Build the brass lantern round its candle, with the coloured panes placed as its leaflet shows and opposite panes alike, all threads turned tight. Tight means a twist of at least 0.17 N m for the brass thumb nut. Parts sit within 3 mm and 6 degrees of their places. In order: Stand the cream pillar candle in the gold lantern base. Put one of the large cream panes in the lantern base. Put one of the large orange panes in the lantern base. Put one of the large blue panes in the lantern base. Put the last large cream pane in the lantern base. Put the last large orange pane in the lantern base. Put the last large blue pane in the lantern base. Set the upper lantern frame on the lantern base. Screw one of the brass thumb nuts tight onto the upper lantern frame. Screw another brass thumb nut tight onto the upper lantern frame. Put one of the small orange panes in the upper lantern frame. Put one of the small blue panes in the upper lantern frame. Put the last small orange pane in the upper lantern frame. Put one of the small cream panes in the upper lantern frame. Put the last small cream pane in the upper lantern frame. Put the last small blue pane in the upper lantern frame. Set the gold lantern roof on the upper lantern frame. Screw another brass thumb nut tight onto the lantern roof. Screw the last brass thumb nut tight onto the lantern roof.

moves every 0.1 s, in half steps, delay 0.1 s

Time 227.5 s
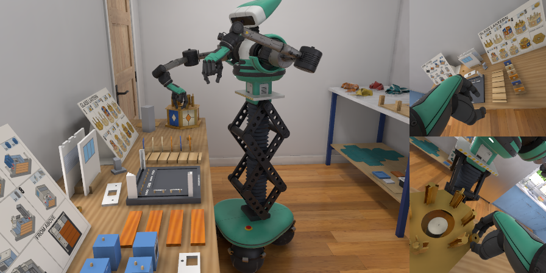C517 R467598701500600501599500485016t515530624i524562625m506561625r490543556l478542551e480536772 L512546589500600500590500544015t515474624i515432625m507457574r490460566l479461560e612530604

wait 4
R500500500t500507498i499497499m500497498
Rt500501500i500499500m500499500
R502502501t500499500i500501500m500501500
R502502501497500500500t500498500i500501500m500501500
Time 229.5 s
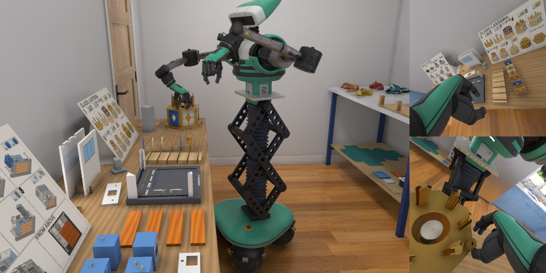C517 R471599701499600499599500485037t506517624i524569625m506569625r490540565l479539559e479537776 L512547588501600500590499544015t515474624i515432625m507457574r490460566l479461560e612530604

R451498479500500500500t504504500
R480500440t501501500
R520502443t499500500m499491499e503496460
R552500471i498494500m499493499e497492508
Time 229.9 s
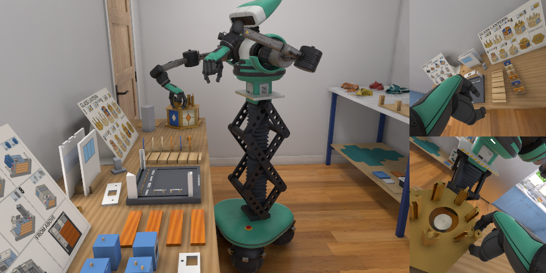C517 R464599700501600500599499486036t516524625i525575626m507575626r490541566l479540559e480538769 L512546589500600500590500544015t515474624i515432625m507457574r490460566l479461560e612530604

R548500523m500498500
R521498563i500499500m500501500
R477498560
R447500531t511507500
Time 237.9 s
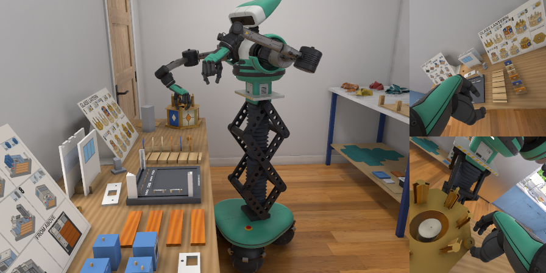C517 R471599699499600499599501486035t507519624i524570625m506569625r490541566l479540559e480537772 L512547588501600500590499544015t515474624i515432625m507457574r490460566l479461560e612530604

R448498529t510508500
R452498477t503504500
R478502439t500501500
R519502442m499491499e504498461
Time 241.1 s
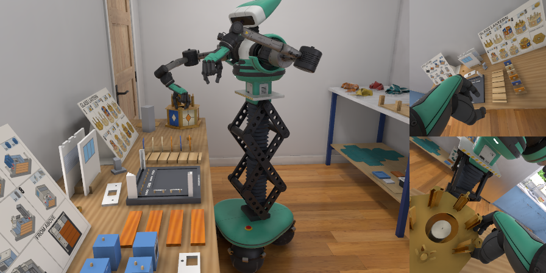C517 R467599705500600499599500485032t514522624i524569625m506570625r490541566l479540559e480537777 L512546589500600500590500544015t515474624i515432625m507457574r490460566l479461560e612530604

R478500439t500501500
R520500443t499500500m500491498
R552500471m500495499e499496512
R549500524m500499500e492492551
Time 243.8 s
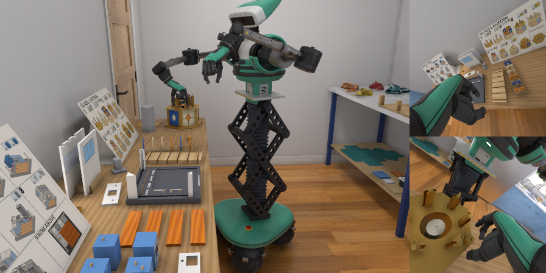C517 R467594700500600500599500485050t515505627i520592628m505549604r490541566l479540559e480535773 L512547588500600500590500544015t515474624i515432625m507457574r490460566l479461560e612530604

Ri497506498m501500488
Rt500496499i498502499m501500495
hold
Rt500507501i500498500m500499498
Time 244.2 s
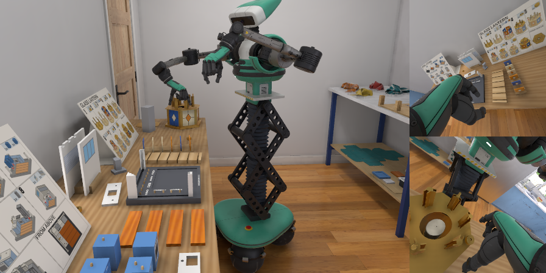C517 R467594700500600500599500485072t516488623i516606624m506544577r490541566l479540559e480535773 L512547588500600500590500544015t515474624i515432625m507457574r490460566l479461560e612530604

R500500500t500513502i500495501
R500502500t500513501i500491500
R500504500t500512500i500491500
R500506500t500510500
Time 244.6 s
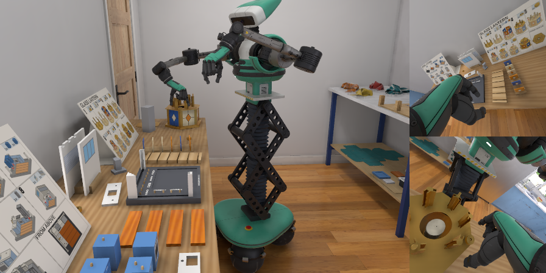C517 R467594700500600500599500485056t516499625i515596627m506543575r490541566l479540559e480535773 L512547588500600500590500544015t515474624i515432625m507457574r490460566l479461560e612530604

Rt499512500i499492499
R500504503t499513500i499490500
R500504503t500511500i500489500
R500504500t500509500i500488500
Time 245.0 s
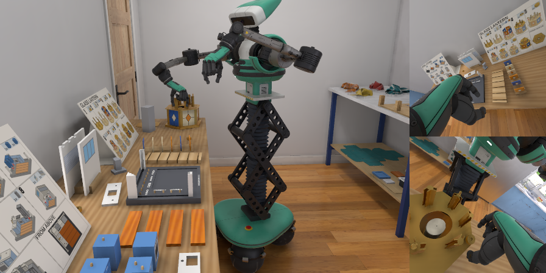C517 R467595700500600500599500485036t515513625i515585625m506543575r490541566l479540559e480536773 L512547588500600500590500544015t515474624i515432625m507457574r490460566l479461560e612530604

R500504500t500508500i500488500
R500504500t500504499i500493499m500500499
R499504502t500499500i500498500
R502504501t500499500i500498500
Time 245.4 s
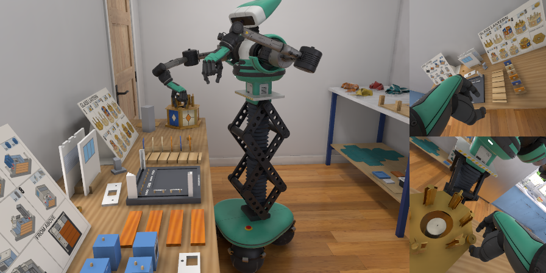C517 R467596700500600500599500485019t515523624i515572626m506543574r490541566l479540559e480537773 L512547588500600500590500544015t515474624i515432625m507457574r490460566l479461560e612530604

R502504501t501511498i501488498m500500499r500500499l500500499e500494503
R499504502500498500500t500501500i500498500m500500501r500500501l500499500
R500504500500486500500t500505499i500495499m500500501r500499500
R501506498500470500500t499496501i499505501r500500501
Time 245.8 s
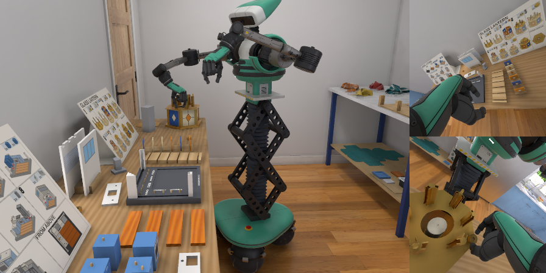C517 R467597700500600500599500486011t515528623i516564624m506543573r490541565l478539559e480536773 L512546589500600500590500544015t515474624i515432625m507457574r490460566l479461560e612530604

R501504498500462500500t500498501
R501504498500462500500
R500506500500462500500t500499500i500501500
R500506500502462501500
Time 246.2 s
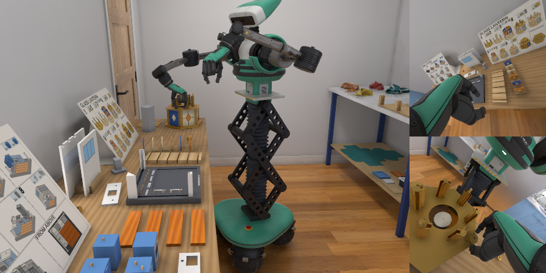C517 R468598700500600499599500511017t515524625i515569625m506543574r490540566l478539559e480537766 L512547588500600500590500544015t515474624i515432625m507457574r490460566l479461560e612530604

R501504498502462501500e507492468
R501502498500464500500
R500502500500476500500
hold
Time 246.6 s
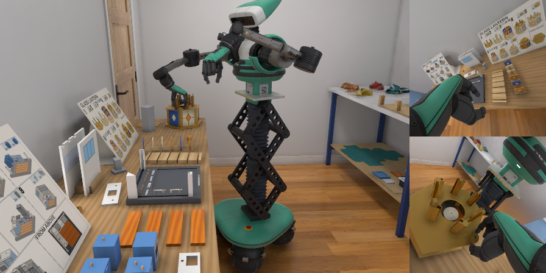C517 R468600700501600499592500538017t515524624i515569625m506543574r490541566l478539559e482536759 L512547588500600500590500544015t515474624i515432625m507457574r490460566l479461560e612530604

hold
hold
hold
hold
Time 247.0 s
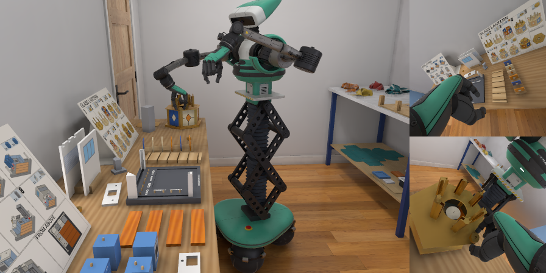C517 R467600700500600500591500542017t515524624i515569625m506543574r490541566l478539559e482536758 L512546589500600500590500544015t515474624i515432625m507457574r490460566l479461560e612530604

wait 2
Rt500502500i500499500
R502500501502502501500t500505500i500495500
hold
Rt500505500i500495500
Rt500504500i500495500
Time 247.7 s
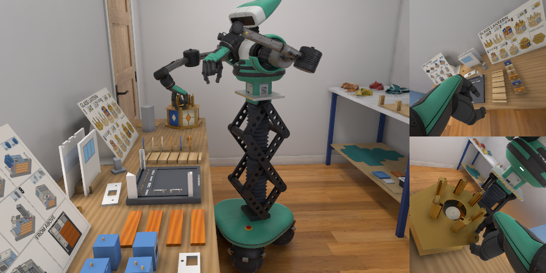C517 R468600700500600500591500541012t515528624i515566625m506543574r490541566l478539559e482536758 L512547589500600500590500544015t515474624i515432625m507457574r490460566l479461560e612530604

Rt501505499i501494499
Rt502517495i503483494m500500497r500500497l501501498
Rt503528489i505472488
Rt503531487i505470486m500500497l501501497
Rt504532487i505469486m500500497r500500497
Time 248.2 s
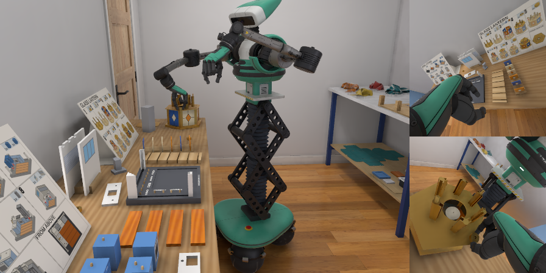C517 R468600700500600500591500541007t515531624i516563625m506543572r490541564l479540557e482536758 L512547588500600500590500544015t515474624i515432625m507457574r490460566l479461560e612530604

Rm500500497l500500498
Rm500500497r500500497l500500498
R499498502500502500500m500500497r500500497l500500498
R499498502500512500500
R499500502500524500500t505531486m500500497r499500497l500501498
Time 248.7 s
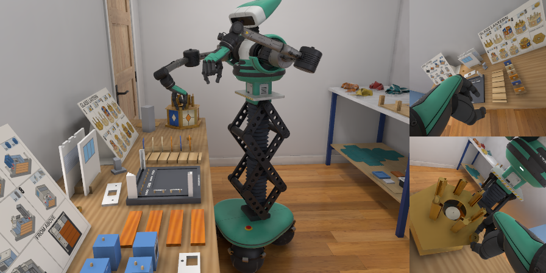C517 R468600700500600500591500540007t514531624i516563625m506543568r491540560l479540555e482536759 L512547588500600500590500544015t515474624i515432625m507457574r490460566l479461560e612530604

R499498502498530499500
R499498502498532499500m500500497r500501498l500501498
R500498500500532500500
R499498502500532500500e495496526
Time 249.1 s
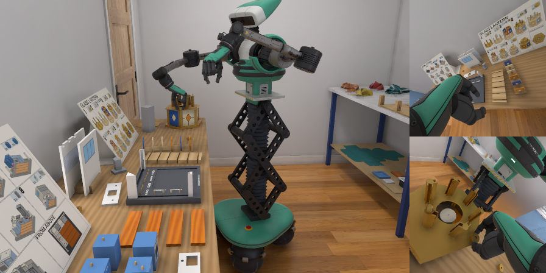C517 R468600700500600500598500521007t512531624i516563626m506544565r490541558l478541552e481537763 L512547588500600500590500544015t515474624i515432625m507457574r490460566l479461560e612530604

R500500503500494500500t508530487m500501499r500501499l500501499
hold
R500498503500490500500
Rt507530487i505471486r499501499
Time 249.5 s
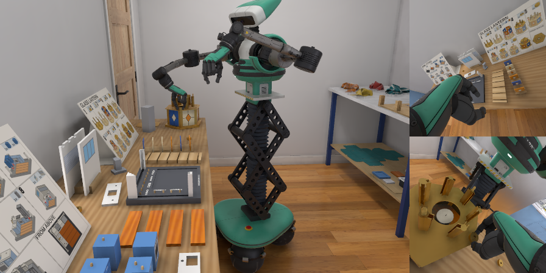C517 R468600699500600500598500517006t514532624i516561625m507544563r490542556l478542551e481537763 L512547588500600500590500544015t515474624i515432625m507457574r490460566l479461560e613530604

hold
hold
R499500504500502500500
R499498504500514500500
R499498504500526500500
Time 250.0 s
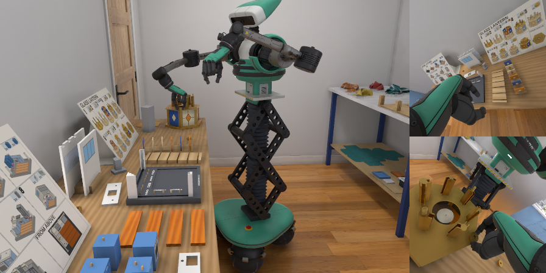C517 R468600699501600500599499517006t514532624i516561625m507544563r490543556l478542551e481537763 L512547588500600500590500544015t515474624i515432625m507457574r490460566l479461560e612530604

R499498504500532500500
R501498506500532500500t508530487m500501500
R501498506500532500500
R501498506500532500500t511530487i505472487
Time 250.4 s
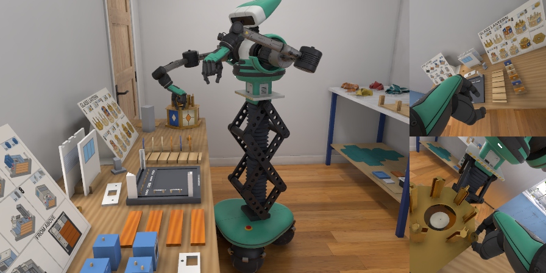C517 R468600699501600500600499496005t512532623i516561625m507545563r490543556l478542551e480538769 L512547588500600500590500544015t515474624i515432625m507457574r490460566l479461560e612530604

R501498506500532500500
R501498506500532500500
R501498506500532500500
R501498506500530500500t514530487i505473487
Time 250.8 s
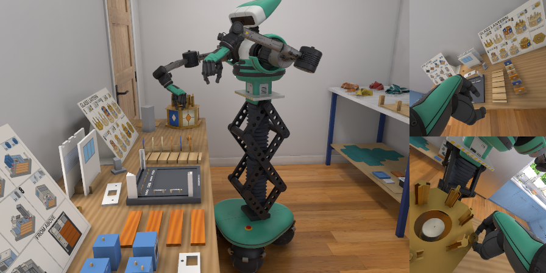C517 R467600699500600500596500473005t511532623i516560625m507545563r490543556l478542551e480539775 L512547588500600500590499544015t515474624i515432625m507457574r490460566l479461560e612530604

R504498505500518500500
R504498505
hold
Rt515531486i505474488
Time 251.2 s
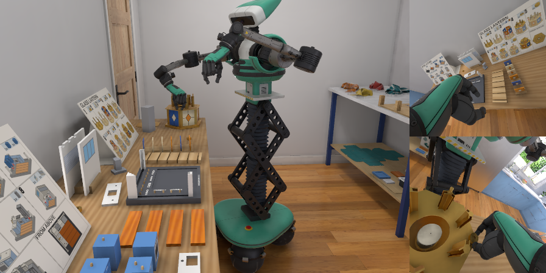C517 R467600699500600500592500460005t511532623i516560625m507545563r490543556l478542551e480539779 L512547588501600500590499544015t515474624i515432625m507457574r490460566l479461560e612530604

R504498505500504500500
R502498504500512500500e499494514
R502498504500520500500
R504498505500524500500
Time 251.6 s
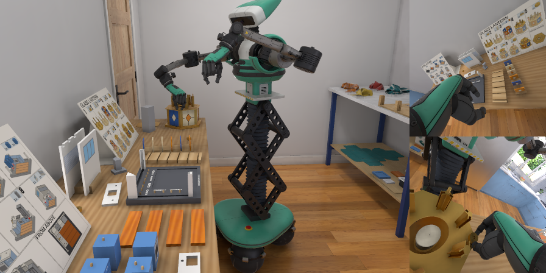C517 R467600699500600499589500454005t512532623i516560625m507545563r490543556l478542551e480539780 L512547588501600500590499544015t515474624i515432625m507457574r490460566l479461560e612530604

R504498505500526500500
R505498504501526498500
R505498504500524500500t516531486
R506498505500514500500
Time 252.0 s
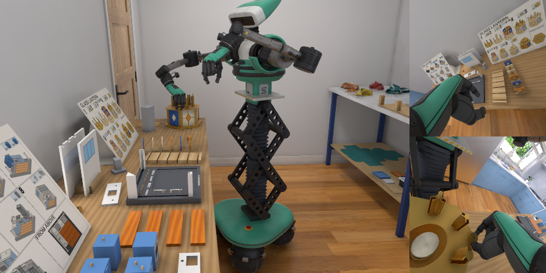C517 R467600699500600500579500439004t512533623i516559624m507545563r490543556l478542551e480539785 L512547588501600500590499544015t515474624i515432625m507457574r490460566l479461560e612530604

R504498505501494498500t512528487i505475488
Rt498517492i504482491
R508498503500494500500
Rt495517492i504480489
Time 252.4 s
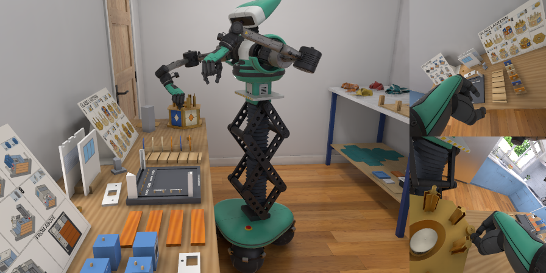C517 R466600699500600500579499439000t523547619i517551622m507545563r490543556l478542551e480539785 L512547588501600500590499544015t515474624i515432625m507457574r490460566l479461560e612530604

R508500503i504478488
Rt496518491i505477487
R502498501500500500500
Ri505476487
hold
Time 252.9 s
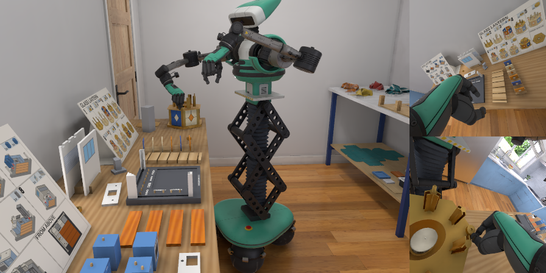C517 R466600699500600499579500439000t524548620i517552623m507545563r490543556l478542551e480539785 L512547588501600500590499544015t515474624i515432625m507457574r490460566l479461560e612530604

hold
R502500501500500500500t496518491
Ri505476487
hold
Rt496517490
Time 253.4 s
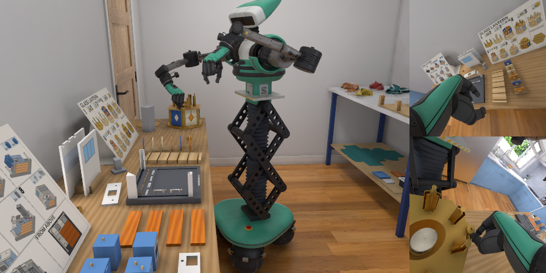C517 R466600699500600499579500438000t524548620i517551623m507545563r490543556l478542551e480539785 L512547588500600500590500544015t515474624i515432625m507457574r490460566l479461560e612530604

Rt498516490i504478487
Rt497507495i503487493m500500502r500500502l501499501
Rt494488501i499506500m500500504r500499504l501498505
Rt492474503i497522503m500500507r500498508
R505500504t492474503i494524504m500498509r500499505l501498507
Rt495482503i496517503l500499504
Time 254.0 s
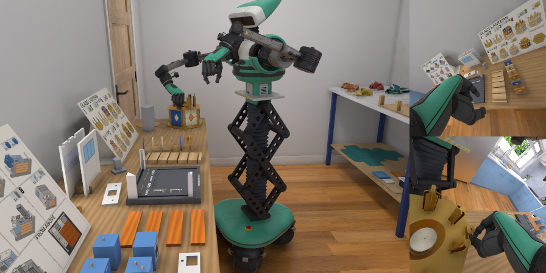C517 R466600699500600499579500439000t521537621i518557624m507545567r490541560l479540555e480539785 L512547588501600500590499544015t515474624i515432625m507457574r490460566l479461560e612530604

Rr500500502
Rt498499501m500500502r500500502l500500501
Rr500500502
Rt499502500r500500502
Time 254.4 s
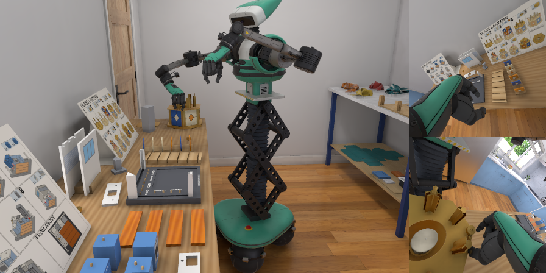C517 R466600699500600499579500439024t517519624i514574627m507543574r490541564l478539559e480539785 L512546589500600500590500544015t515474624i515432625m507457574r490460566l479461560e612530604

hold
Rr500499501
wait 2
R504492501
R509484502500498500500
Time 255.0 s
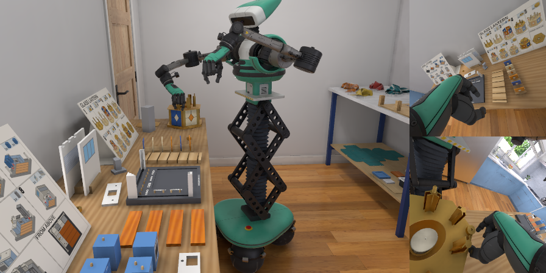C517 R466600699500600499579500439023t516521624i514574627m507543575r490540566l479539559e480539785 L512547588500600500590500544015t515474624i515432625m507457574r490460566l479461560e612530604

R506480502t499501501
R503482502500496500500
R502488501501482498500
R500496500501464498500
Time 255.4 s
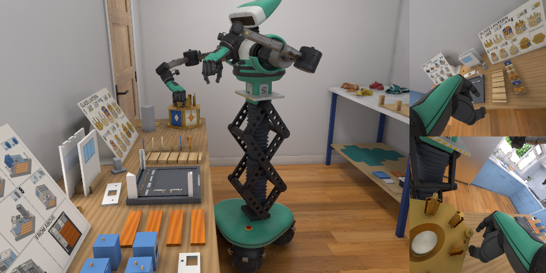C517 R467596699500600499581500442022t515522624i514574627m507543575r490540566l479539559e480538786 L512546589500600500590500544015t515474624i515432625m507457574r490460566l479461560e612530604

R500500500500456500500
R502500501502456501500
R500498503502456501500e500492457
R500498503500458500500
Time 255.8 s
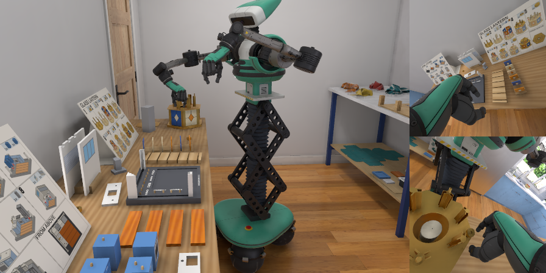C517 R467596699500600500595500470022t515522625i514574627m507543575r490540566l479539559e480538778 L512547588500600500590500544015t515474624i515432625m507457574r490460566l479461560e612530604

R502498501500474500500
R500500500
hold
hold
